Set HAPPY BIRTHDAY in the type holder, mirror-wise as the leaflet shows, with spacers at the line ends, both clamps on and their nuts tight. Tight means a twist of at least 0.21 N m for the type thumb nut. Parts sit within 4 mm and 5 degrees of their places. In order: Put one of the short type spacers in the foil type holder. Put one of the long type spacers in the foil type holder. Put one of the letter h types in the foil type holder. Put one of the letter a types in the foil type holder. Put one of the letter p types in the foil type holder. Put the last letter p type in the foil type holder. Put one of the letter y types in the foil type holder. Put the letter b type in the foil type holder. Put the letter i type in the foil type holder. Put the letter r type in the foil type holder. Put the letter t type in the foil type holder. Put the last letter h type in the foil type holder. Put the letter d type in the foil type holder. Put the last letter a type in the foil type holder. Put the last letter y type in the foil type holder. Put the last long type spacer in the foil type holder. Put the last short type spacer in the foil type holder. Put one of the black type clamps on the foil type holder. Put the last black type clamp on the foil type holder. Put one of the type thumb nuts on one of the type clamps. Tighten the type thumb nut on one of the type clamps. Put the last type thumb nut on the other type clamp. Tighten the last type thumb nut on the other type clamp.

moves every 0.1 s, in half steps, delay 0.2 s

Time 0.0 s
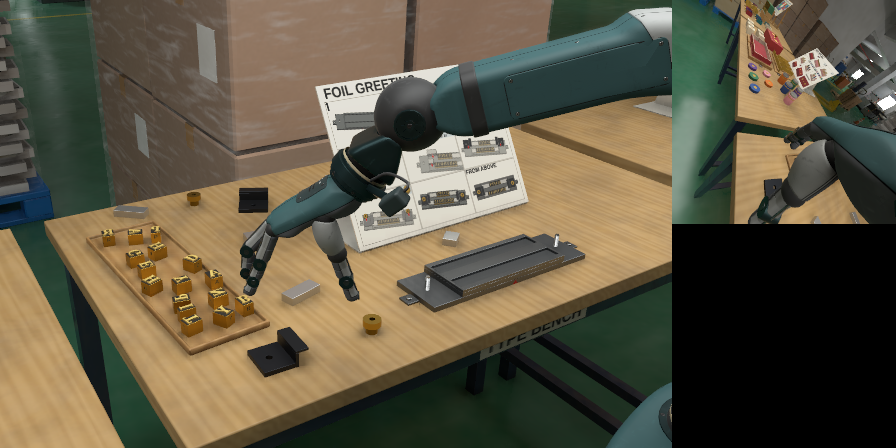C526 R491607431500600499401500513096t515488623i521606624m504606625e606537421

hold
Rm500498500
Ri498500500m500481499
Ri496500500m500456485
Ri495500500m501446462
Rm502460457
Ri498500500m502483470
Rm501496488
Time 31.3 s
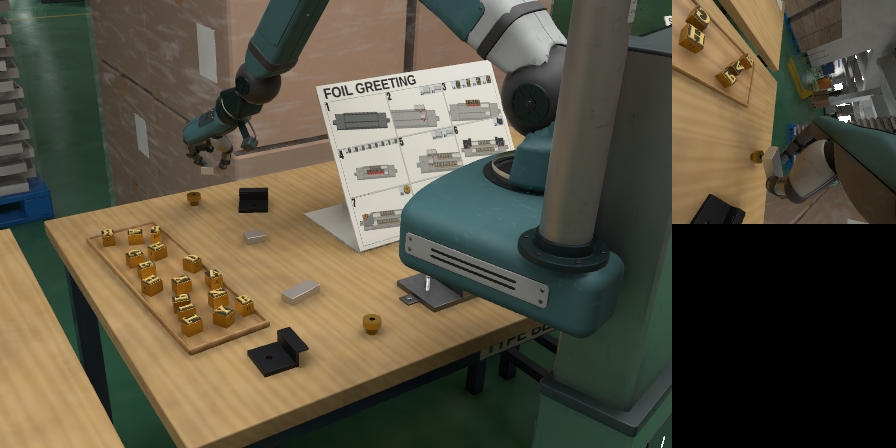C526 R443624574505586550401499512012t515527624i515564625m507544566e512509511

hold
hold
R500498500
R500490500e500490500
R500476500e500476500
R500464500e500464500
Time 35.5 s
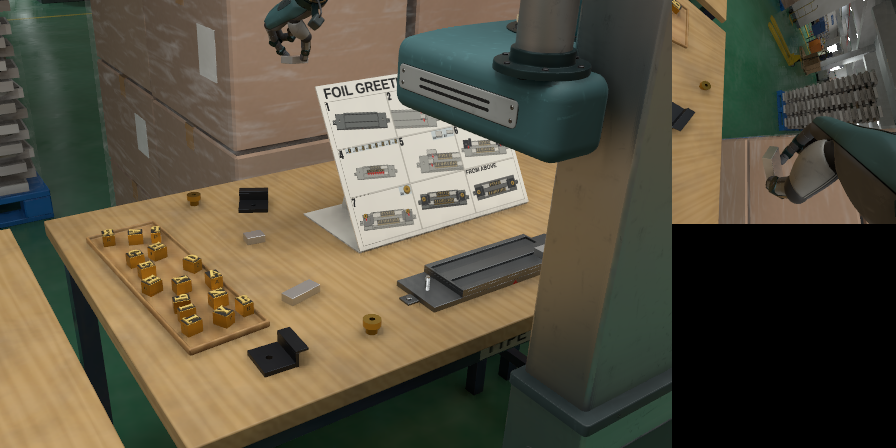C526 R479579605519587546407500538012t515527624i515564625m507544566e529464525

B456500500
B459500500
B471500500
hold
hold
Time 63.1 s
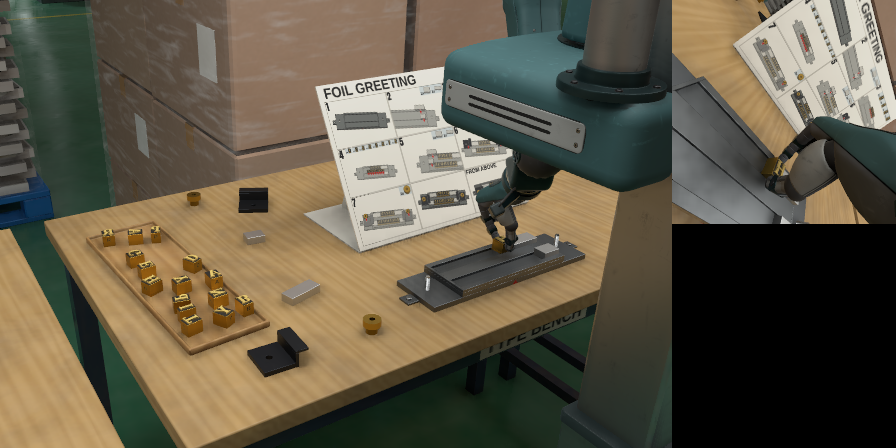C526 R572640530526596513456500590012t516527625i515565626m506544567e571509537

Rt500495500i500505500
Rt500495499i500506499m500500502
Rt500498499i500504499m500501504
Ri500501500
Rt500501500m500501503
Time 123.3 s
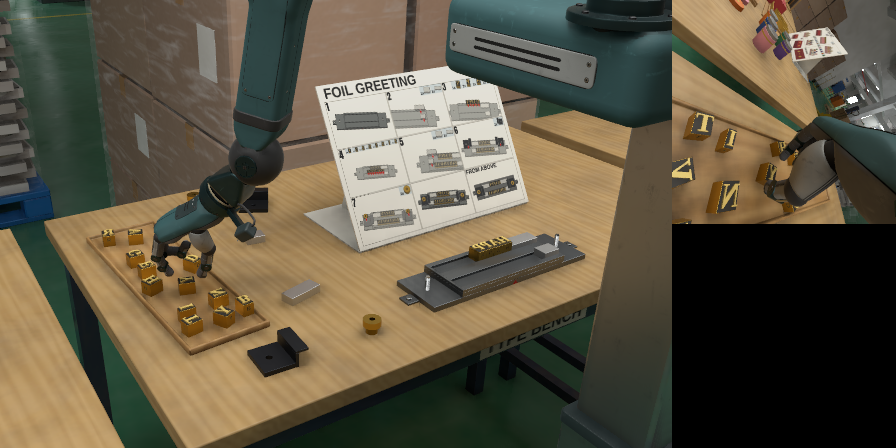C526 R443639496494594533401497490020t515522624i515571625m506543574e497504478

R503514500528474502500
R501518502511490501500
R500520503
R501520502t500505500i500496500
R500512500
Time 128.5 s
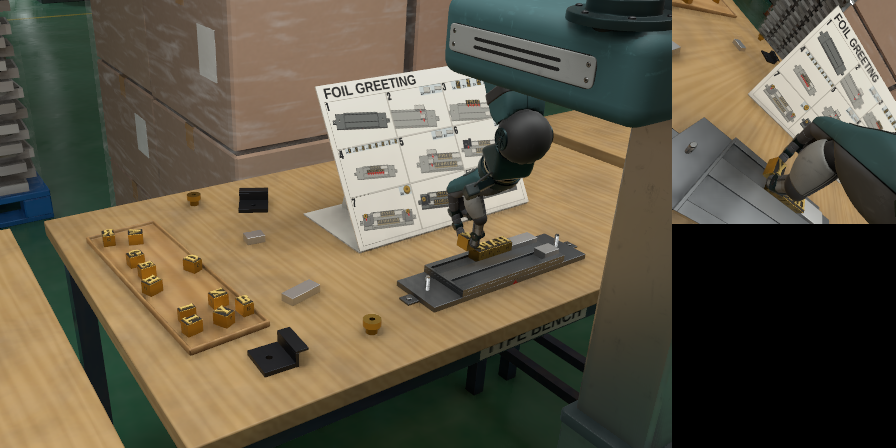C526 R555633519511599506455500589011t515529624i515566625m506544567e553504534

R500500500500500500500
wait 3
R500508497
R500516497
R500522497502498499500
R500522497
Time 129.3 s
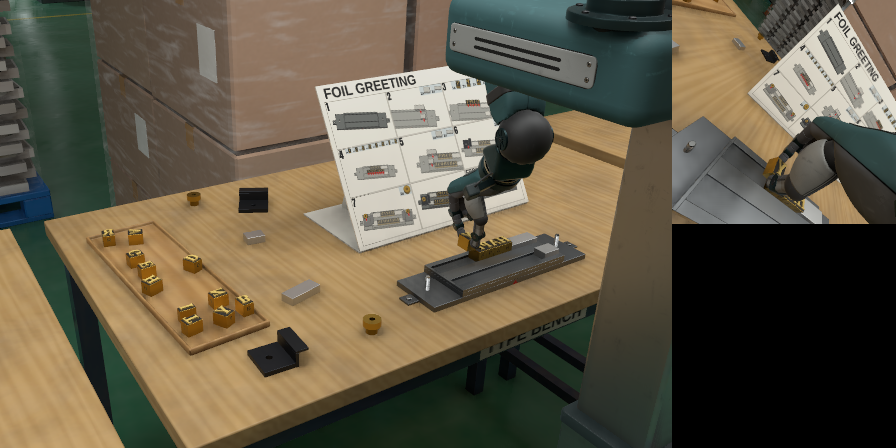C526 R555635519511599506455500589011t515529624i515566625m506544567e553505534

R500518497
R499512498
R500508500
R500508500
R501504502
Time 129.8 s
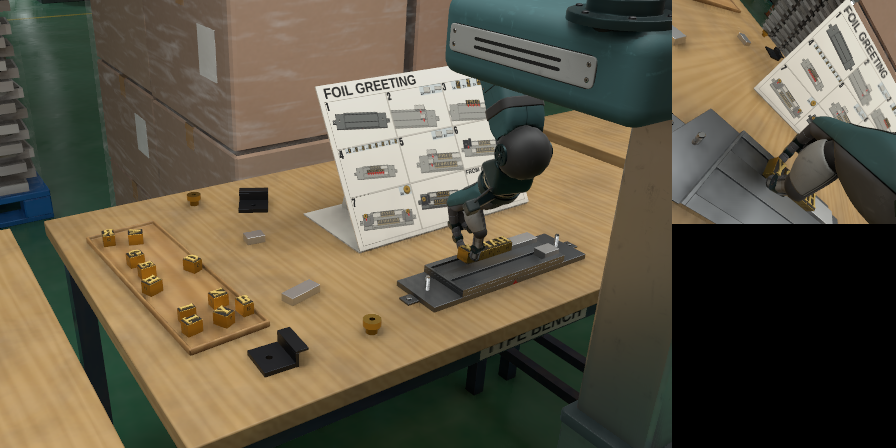C526 R555639519511599506454499589011t515529624i515566625m506544567e552510533

R505502503500500497500
R507500505
R505500503
R504500502
Rt499504499i501496499
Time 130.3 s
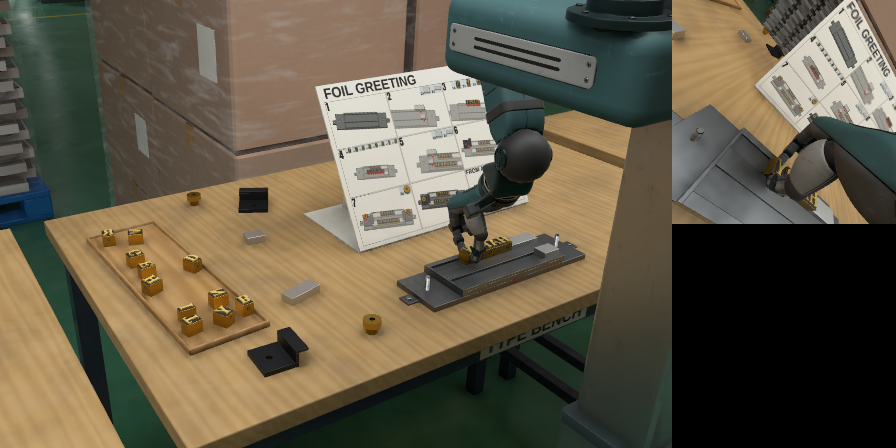C526 R556640519512599506454500589011t515529624i515566625m506544567e554510534

R500502500t500501500i500499500
Rt500499500i500501500
R500500500t500497500i499503500
Rt500495500i500505500
hold
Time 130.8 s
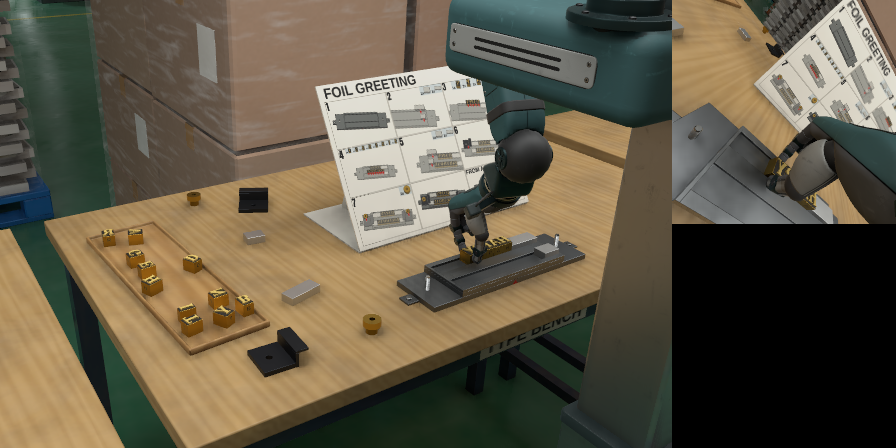C526 R556640519512599506454500589013t515528625i515567626m506544567e554510534

Ri500502500m500500502
Rm500499505
Rm500500505
Rm500500502
Rm500500502
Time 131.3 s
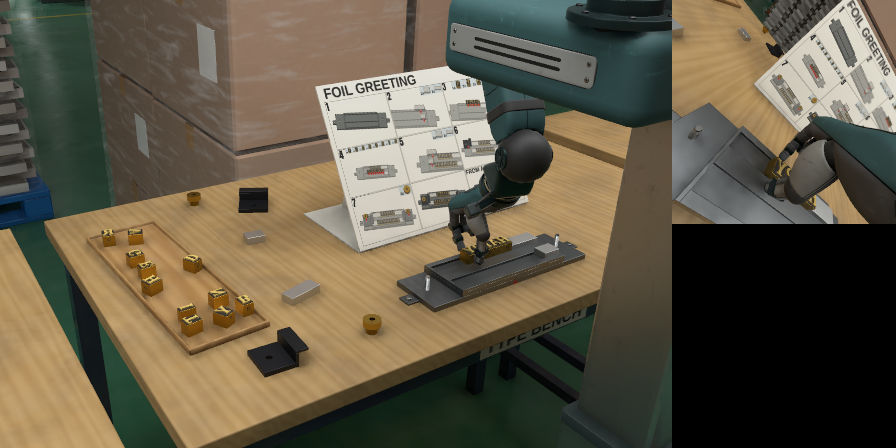C526 R556640519512599506454500589019t515523625i515571626m506544570e554510534

Rm500500502
Rm500500502
Rm500500502
hold
R500498500t500498500i500501500
R500488500
R496472498500498500500
R479454491500494503500
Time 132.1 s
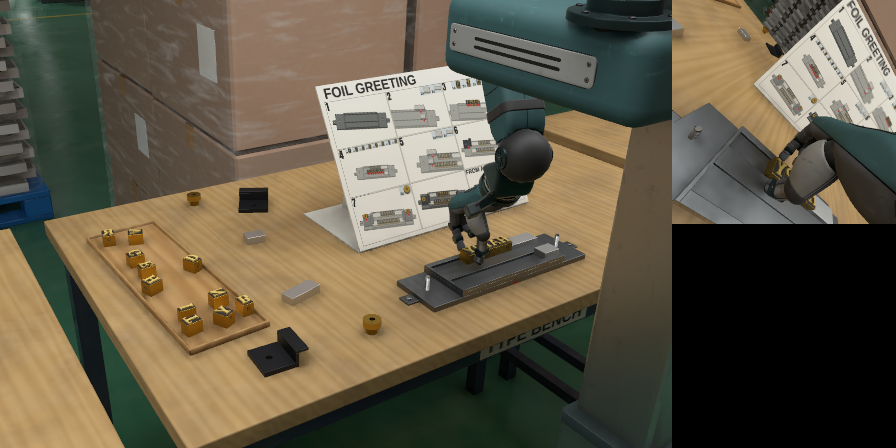C526 R556640519512599506454500589021t515522625i515572626m506543574e554510534

R457444481500490506500
R423454469498484513500
R395472458496480517500
R382488452494480521500
R378498447491482523500
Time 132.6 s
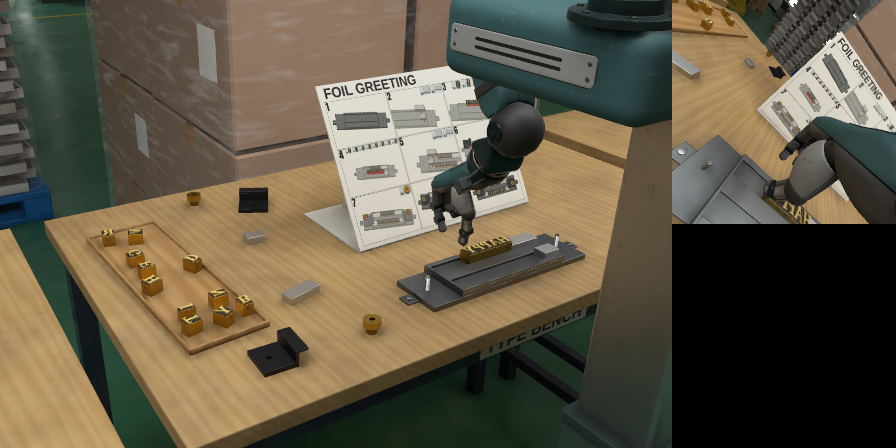C526 R542629514504600506445497583021t515521625i515572626m506544574e537500527

R376500448487488525500
R376502448483492526500
R375502450481496527500
R375502450480498525500
R375500450478498524500
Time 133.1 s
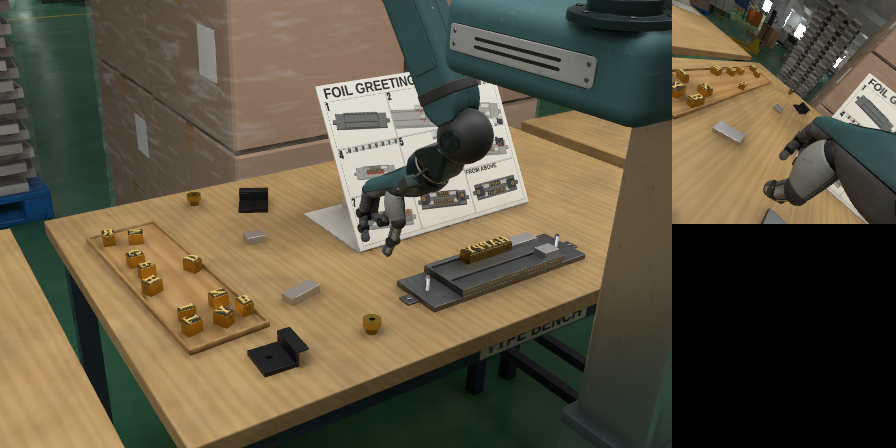C526 R510628501483598494438494578021t515521625i515572626m506544574e512498507

R376500448479500521500
R377504450479500518500
R382510452480500517500
R401526459484500512500
R427542468488500508500
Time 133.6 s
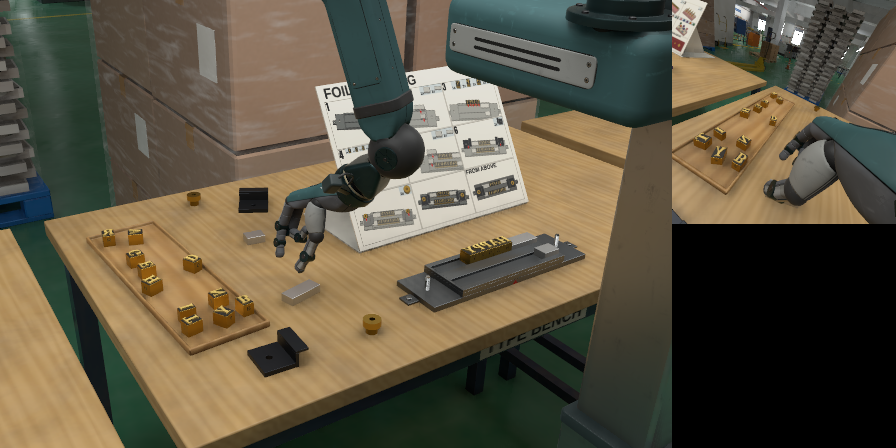C526 R478629488466591476438498579021t515521625i515572626m506544574e500497487

R459544483494500505500
R486534493497502503500
R500518500
hold
hold
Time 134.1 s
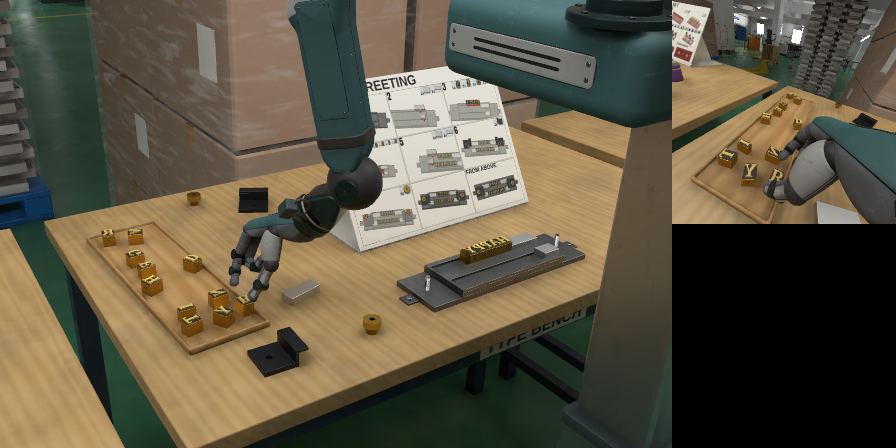C526 R467638483462588470439500579021t515521625i515572626m506544574e498506481

hold
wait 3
R500512500
R500522500502498499500
R501526502
R503524500502498499500t501506500i500494500
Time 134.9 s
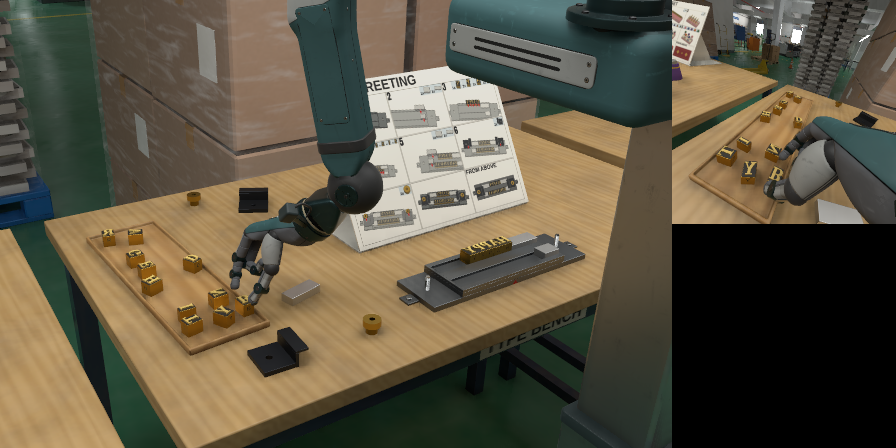C526 R467640483463588471439500579021t515521625i515572626m506544574e498508481

R503516500
Rt500506500i500494500
Rt500505500i500494500
Rt500505500i500499500
Rt500501499i500497499
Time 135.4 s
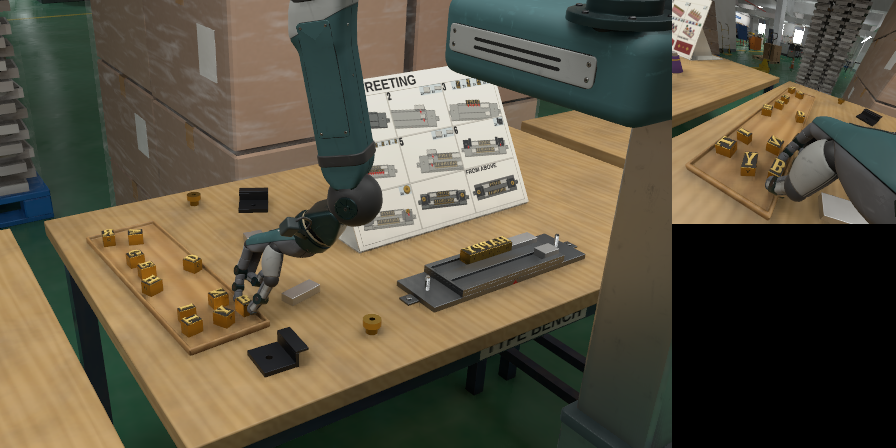C526 R468644483463588471438500578012t515528625i515566626m506544574e499511481

R500500500502498499500t500500499m500500499
R497500500505492493500
R494498500512482487500m500500498
R489498496523464478500
R485496495533448471500
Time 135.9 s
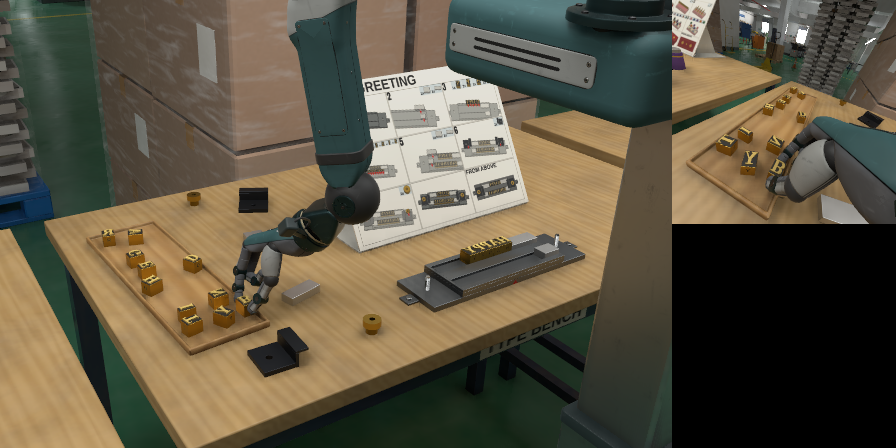C526 R467644484469591473433500574012t515527624i515565625m506544573e499509481

R485496492540436470500
R489496491544432475500
R494498490547428481500
R496500490549428487500
R499500490552428492500
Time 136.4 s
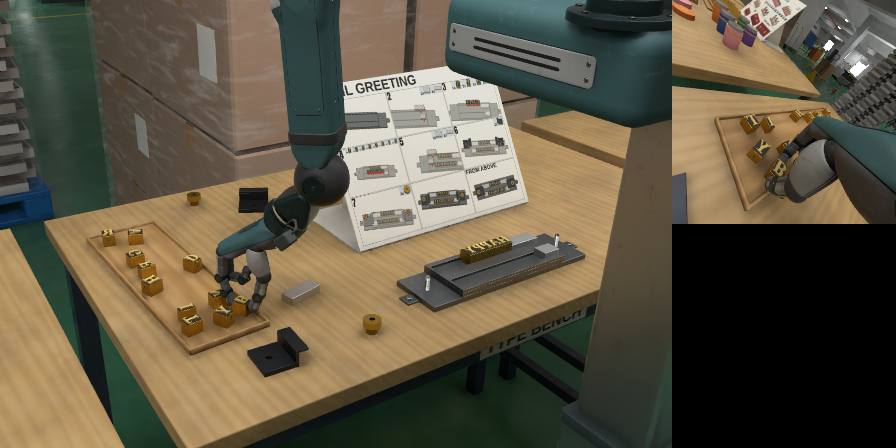C526 R466644483499600501404499528012t515527624i515565625m506544572e497503477

R504502489552430500500
R506504489553436507500
R508504491552444511500
R505504493542458512500
R505502496528474511500
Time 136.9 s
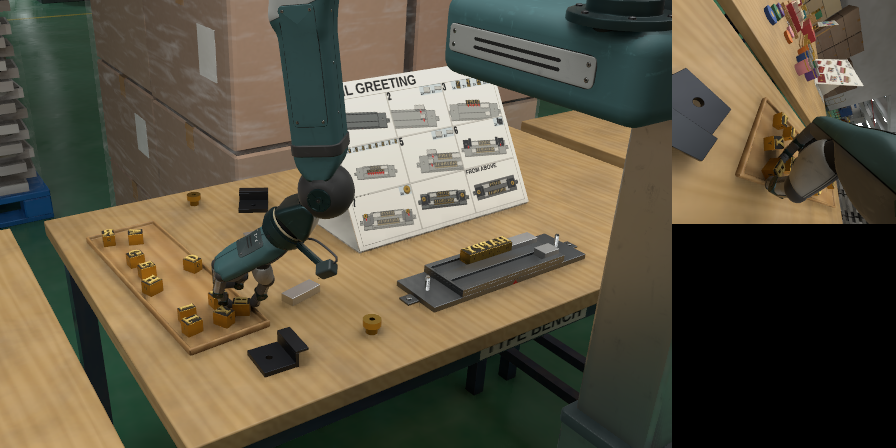C526 R466644482485589544405500469012t516527624i515565625m506544572e496507472

R503502497514488507500
hold
R500502500
hold
Rt499504499i500497499
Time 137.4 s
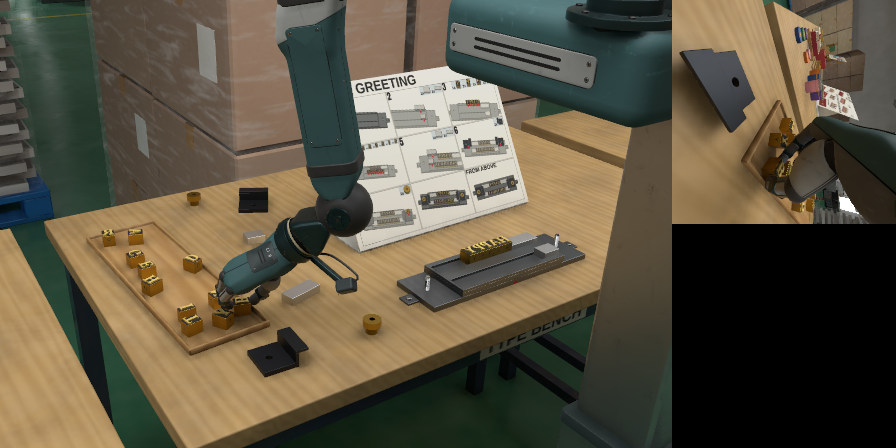C526 R466644482475581553409500458012t515527624i515565625m506544572e496511471

R500500500t500507499i501496499m500500498
R501496502i501496499m500500497
R501486502i501496499m500500497
R501474502499500498500t500505499m500500497
R504458505490508495500
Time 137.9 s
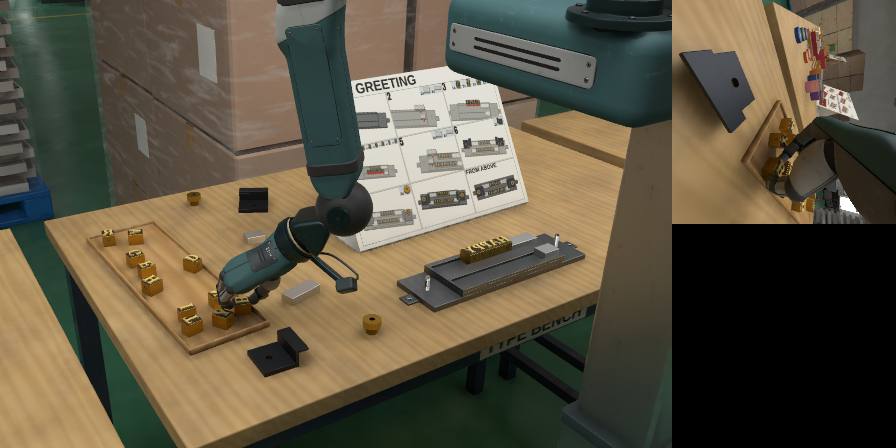C526 R466643482475581553409500458011t515528624i515565625m507544570e496510471

R505446509478522490500
R507448515459542480500t500505499i500495499m500500499
R509460519445560470500
R511470522442572466500t500506499m500500499
R512476524444580466500
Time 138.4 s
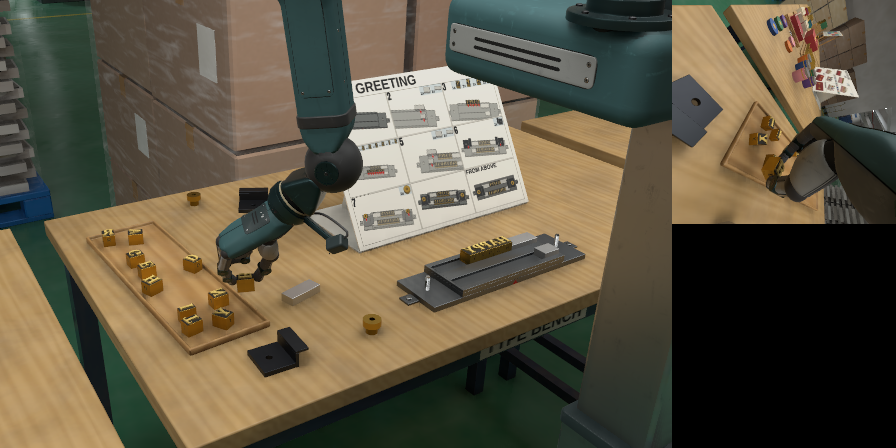C526 R468632483499594533402505483011t515528624i515565625m507544567e496492475

R515482524449584465500
R518488524455586463500
R518492524460588460500
R518494524466590461500
R520494523472592458500
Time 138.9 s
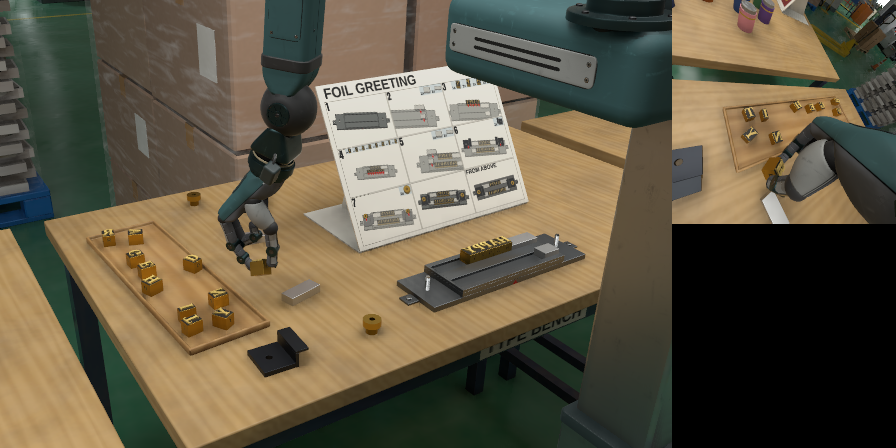C526 R474628487533591477420540545011t515528624i515565625m507544567e500483482

R523496520478590456500
R524498519484590453500
R526500517489590451500
R526498515495586449500
R528498511501584443500
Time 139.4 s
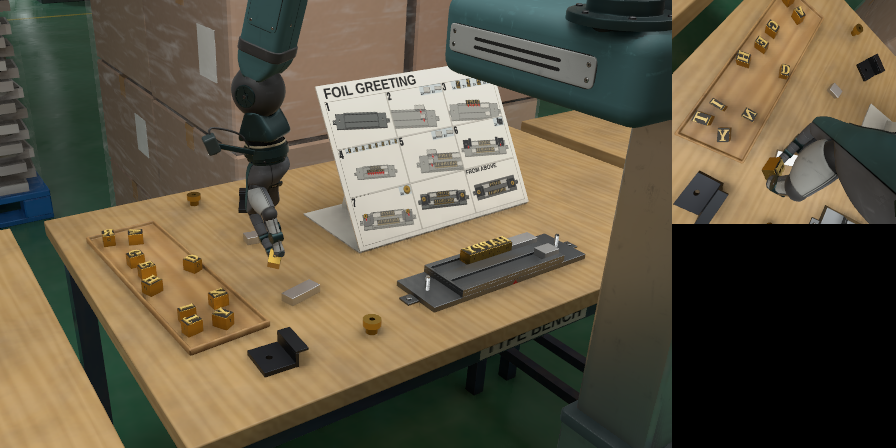C526 R479626490527571435495569572011t515528624i515565625m507544567e502488489

R526498509506582439500
R526498509513578436500
R528496508518574432500
R529494509522568431500
R529494509523556435500
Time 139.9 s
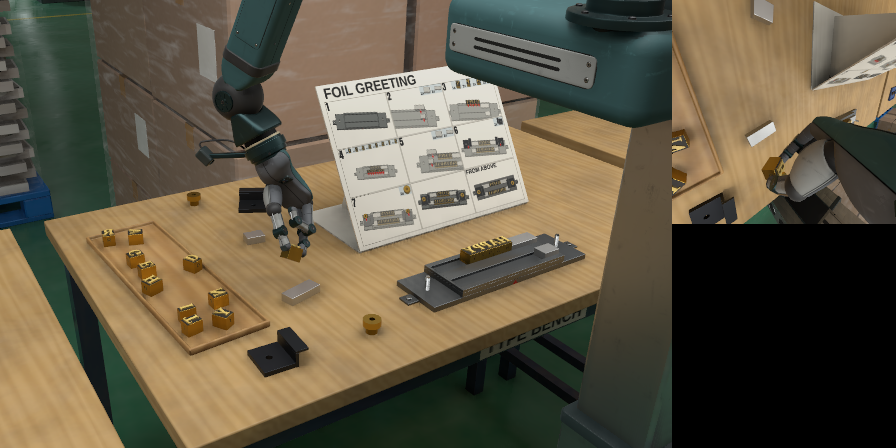C526 R486625493511566426575543550011t515528624i515565625m507544567e503501493

R526494509521544445500
R523496509515528463500
R521498509507516481500
R514498504503508492500
R506500500500502497500
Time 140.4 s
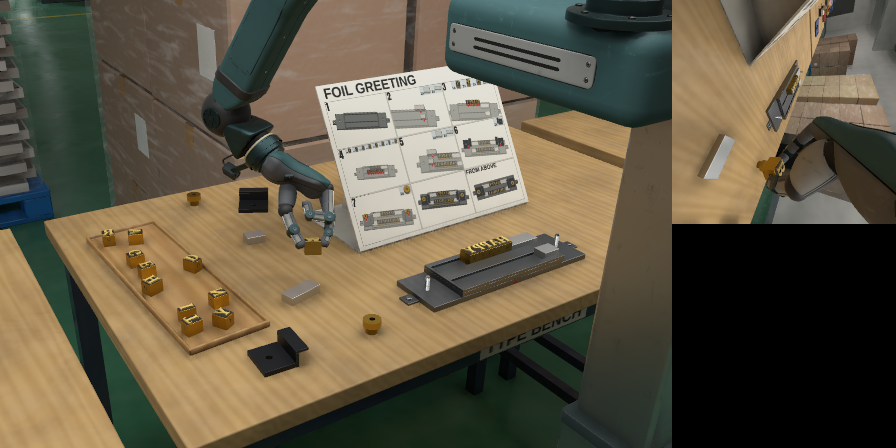C526 R493624496514573433598501522011t515528624i515565625m507544567e505513495

hold
hold
B499500500
B490500500
Rt502505499 B475500500
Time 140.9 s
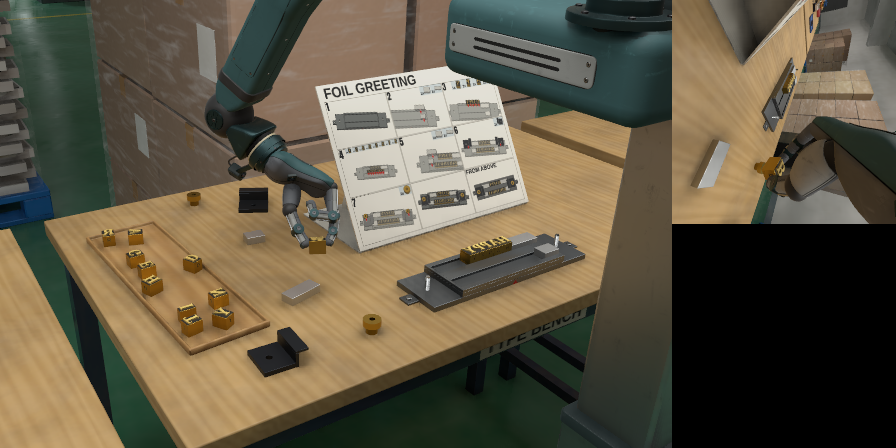C526 R493624496515572433598500521011t515528624i515565625m507544567e506513495

B461500500
B456500500
B461500500
B474500500
hold
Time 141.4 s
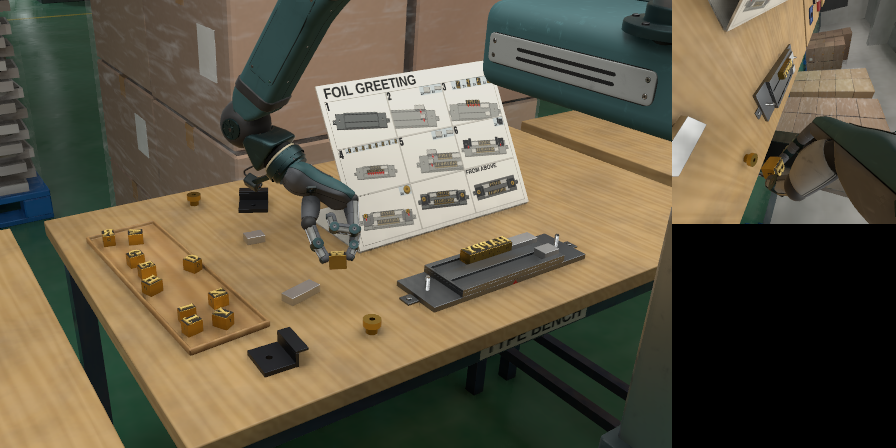C526 R504624481514573433598500521011t516528625i515565625m507544567e515513480

hold
Rt499506499
hold
hold
hold
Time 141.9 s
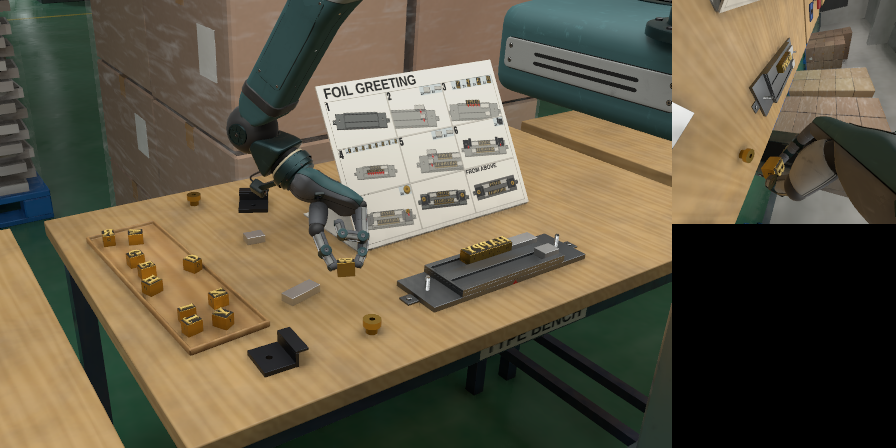C526 R504624480515572433598500521011t515528625i515565625m507544567e517513478

hold
R511500506500504500500
R527500513500508500500
R552502526500516500500
R572502541500522500500
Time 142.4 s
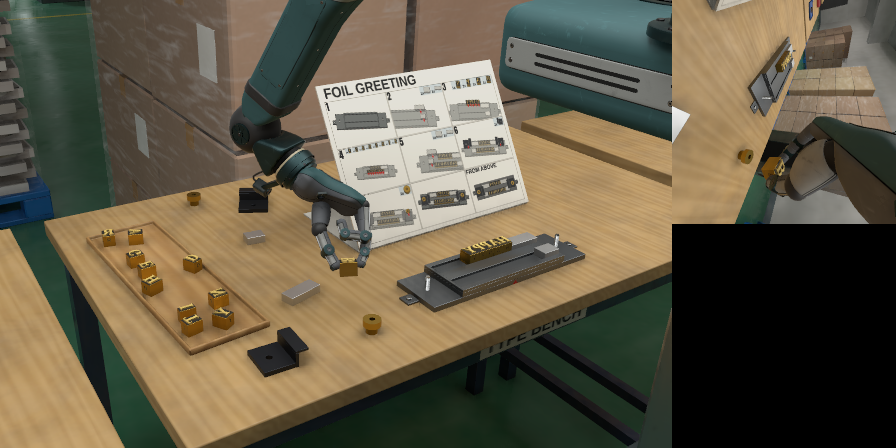C526 R507624481513573432598500518011t515528625i515565625m507544567e517512480

R595504552500530500500
R611504558500538500500
R619504558502542499500
R620504560502544499500
R620506560500546500500
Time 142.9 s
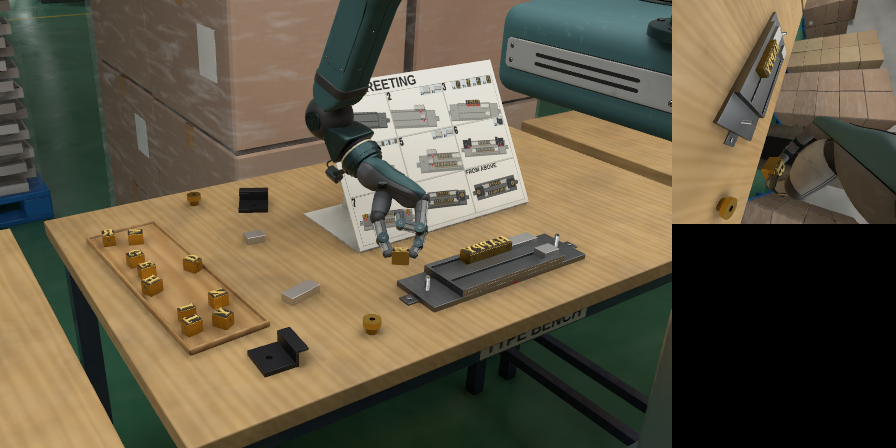C526 R531625494493572431599500489011t515528625i515565625m507544567e533506500

R619506558500548500500
R618506557502548499500
R616506558502548499500
R616506558502546499500
R612508556499542498500
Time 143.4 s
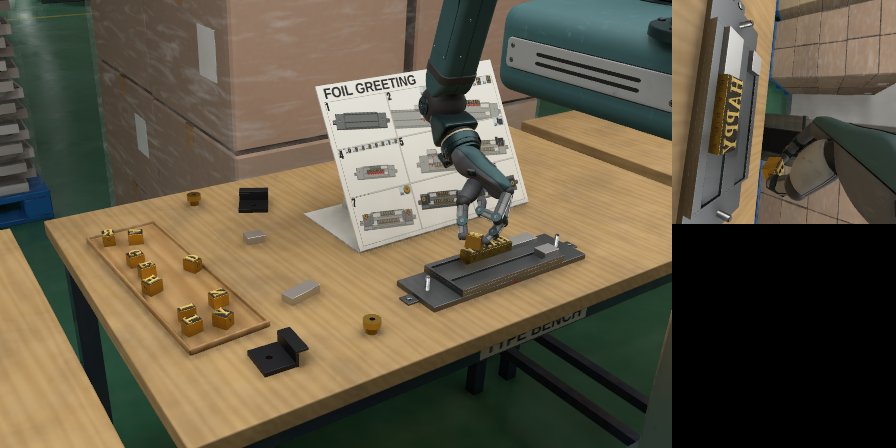C526 R562627510465572441586500449011t515528625i515565625m507544567e565506517

R598516550499536498500
R577522540502528499500
R546526526502516499500
R519524513502508499500
R503516503
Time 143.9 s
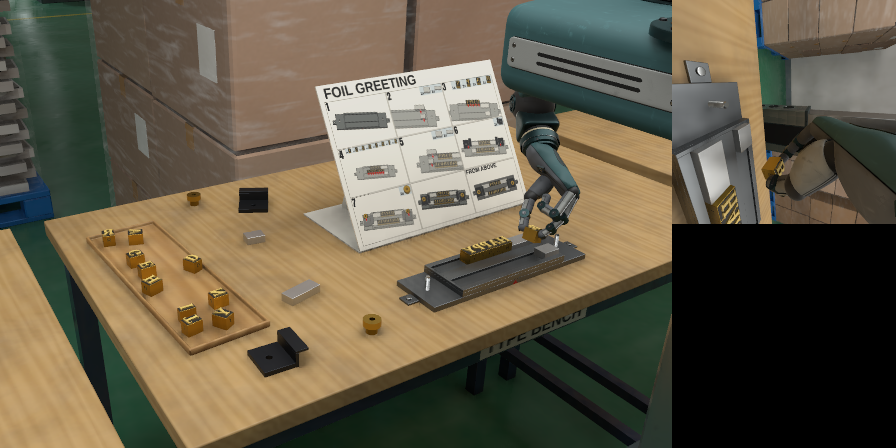C526 R584631522449572453568500426011t515528625i515565625m507544567e589514520

hold
hold
hold
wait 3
R497508500503502495500
R496518501506504492500
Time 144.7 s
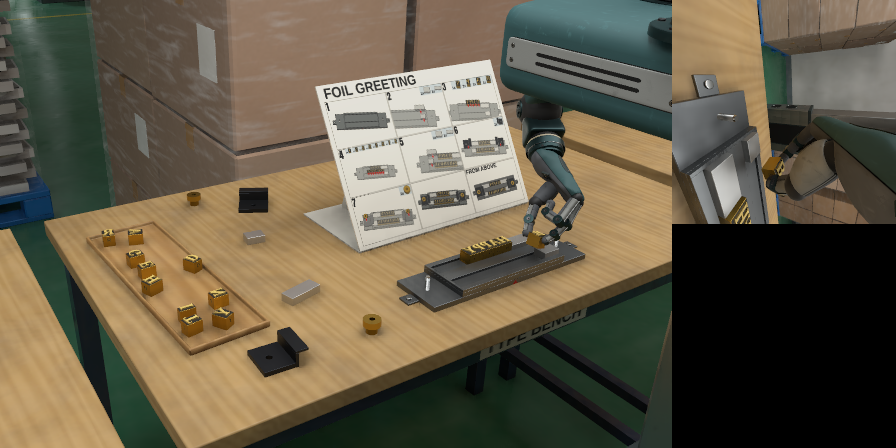C526 R585633522449573454567500426011t515528625i515565625m507544567e590517519

R494522500509504489500
R496520501509504489500
R497514500
R499512498503502497500
R500510500
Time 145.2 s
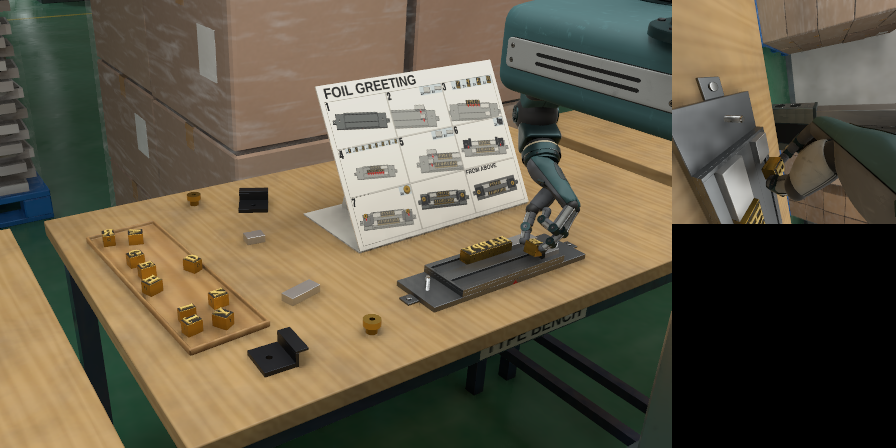C526 R584638523453579460564500423011t515528625i515565625m507544567e588517519

R501508502500500500500
R503504503498500501500
R507502505497500503500
R510502505497500505500
R510500505
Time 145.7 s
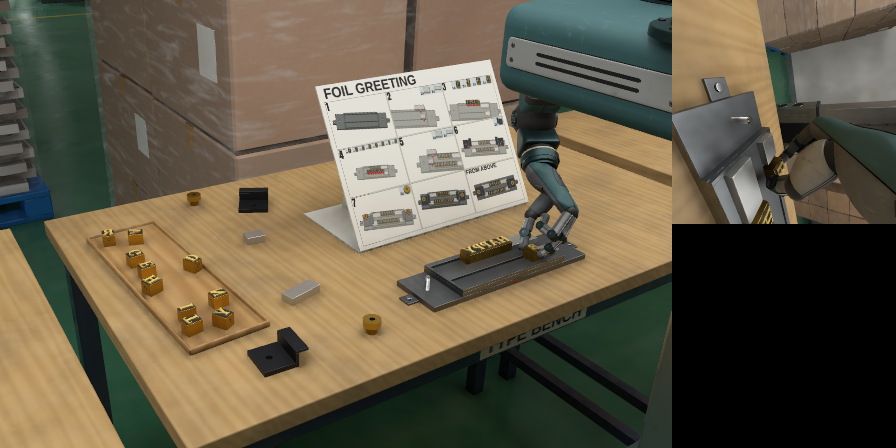C526 R584640523453579461564500423011t515528625i515565625m507544567e589520519

R505502503
R501502502498500501500t501504499i501496499
Rt500501500i500499500
Rt500499500i500501500
Rt500497500i500503500
